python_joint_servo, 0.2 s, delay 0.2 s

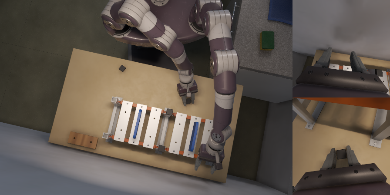R joints -57 35 81 41 77 -28 143, 396 145 30, 62 14 -77, 21 -98 0, 34. L joints 1 41 23 61 45 16 124, 714 162 270, 67 -18 -72, -26 -97 1, 59. Torso joints 783. Base. Camera 560 -82 1522, -13 0 -99, 4 100 0
right.servo_j([-0.998, 0.612, 1.407, 0.709, 1.337, -0.482, 2.490])
right.gripper.move(0.034)
left.servo_j([0.025, 0.723, 0.402, 1.068, 0.786, 0.287, 2.168])
left.gripper.move(0.059)
torso.move(0.783)
base.move(0.000, 0.000, 0.000)

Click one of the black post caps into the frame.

right.servo_j([-1.000, 0.584, 1.403, 0.735, 1.351, -0.481, 2.476])
right.gripper.move(0.018)
